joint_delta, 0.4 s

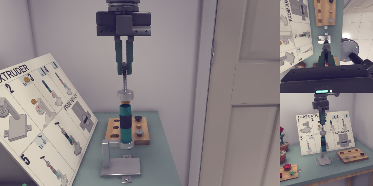R joints -2 36 71 0 73 -129, 606 -50 266, 0 0 -100, -76 -65 0, 9. Torso joints 482. Camera 297 324 367, 55 -77 -31, -81 -58 0

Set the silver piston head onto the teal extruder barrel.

R499498504499497500491
